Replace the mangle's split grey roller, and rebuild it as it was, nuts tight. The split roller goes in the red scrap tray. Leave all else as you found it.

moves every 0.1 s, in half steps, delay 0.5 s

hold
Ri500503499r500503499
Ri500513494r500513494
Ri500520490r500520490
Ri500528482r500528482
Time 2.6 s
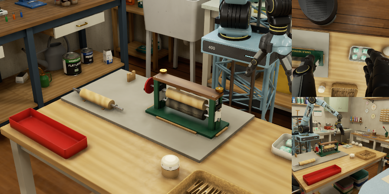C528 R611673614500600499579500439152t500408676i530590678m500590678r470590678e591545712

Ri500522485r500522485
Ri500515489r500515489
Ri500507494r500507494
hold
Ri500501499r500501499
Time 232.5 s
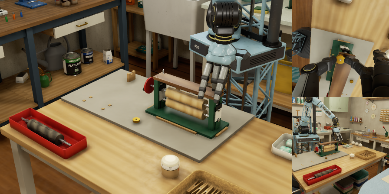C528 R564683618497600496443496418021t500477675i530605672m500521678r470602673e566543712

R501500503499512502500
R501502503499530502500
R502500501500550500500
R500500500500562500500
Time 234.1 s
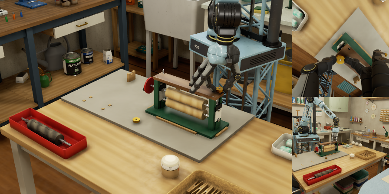C528 R564683618496600500400496504022t500476675i530605672m500522678r470600674e573543710

R503500508502512501500
hold
hold
Rt500514495m500476490r500499500
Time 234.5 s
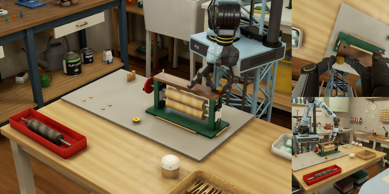C528 R564683617496600501411496546021t500477675i530605672m500521678r470600674e575544708

Rt500505498i500501499m500491497
Rt500499500i500501500m500500501r500501500
Rm500501500r500501500
Rt500499500i500502499
Rm500500499
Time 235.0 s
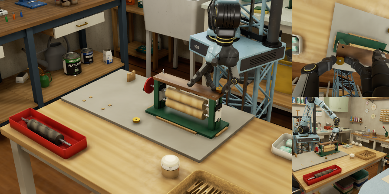C528 R564683617496600502414496550021t500477675i530605672m500521678r470600674e575544708

Rt500497500m500502500r500501499
Rt500493500i500507495m500507500r500509494
Rt500491500i500510493m500508499r500513491
Rt500494500m500508499r500515490
Rt500498500i500510493m500503500r500515489
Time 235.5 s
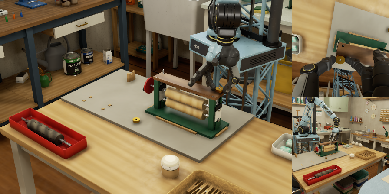C528 R564683618496600502414495551026t500474675i530605672m500524679r470601674e575544708

Ri500510492m500500501r500512491
Ri500508493
Rm500498500r500504496
R500496500i500503497r500502498
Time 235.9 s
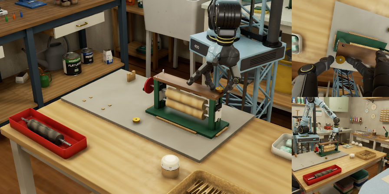C528 R564683618496600502414495550041t500467676i530614666m500531678r470612667e575544708

R500476500
R497452501500498500500
R489428502500486500500
R473418503501470498500
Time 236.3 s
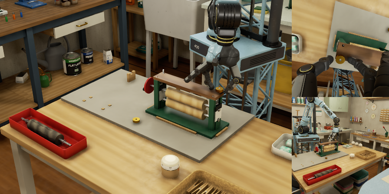C528 R564683618496600502414495550041t500467676i530622659m500532678r470623658e575544708

R457440507501452498500
R445472509501438496500
R438496511503432497500
R436512510503430499500
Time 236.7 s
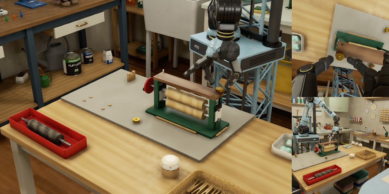C528 R563674618496600502412495547040t500467676i530624657m500531678r470625657e577542713

R436524512503430499500
R436530512503428499500
R434534509501428498500
R436534512501426498500
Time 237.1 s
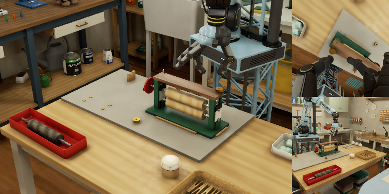C528 R554665620497600501401497513040t500467676i530624657m500531678r470625657e575540718

R436536512501426498500
R434536511501426498500
R434536511501426498500
R434536511501424498500
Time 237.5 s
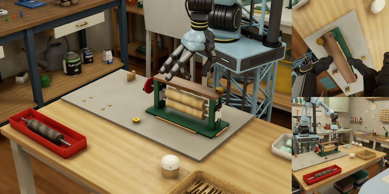C528 R539671622497600501411498454040t500467676i530624657m500531678r470625657e567542716

R431536512500424500500
R429536512500422500500
R429536512500420500500
R429538512501420498500e428528505
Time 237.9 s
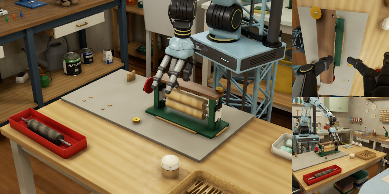C528 R527678624498600501443500418040t500467676i530624657m500531678r470625657e559544715

R429540513501420498500e424532509
R427540513498420499500
R427550511498420499500
R429562512500420500500
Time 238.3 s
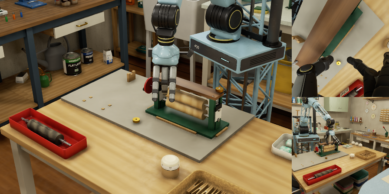C528 R512686627499600500497500400040t500467676i530624657m500531678r470625657e547548713

R441576509500434500500
R461580507500454500500
R480568503499476502500
R491552501499490502500
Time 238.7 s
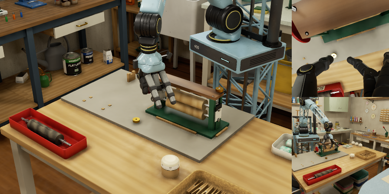C528 R496695629500600500554500416040t500467676i530624657m500531678r470625657e532555715

R497526501
R499508502
hold
hold
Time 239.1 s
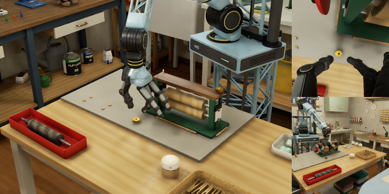C528 R485711631500600500585500447040t500467676i530624657m500531678r470625657e515566714

R500514500498500499500
R498528499
R498534499
R500528500
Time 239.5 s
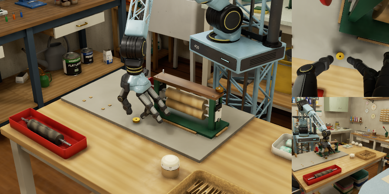C528 R485716631500600500586500449040t500467676i530624657m500531678r470625657e512569712

R502516501
hold
hold
R499504502t500503500m500497500
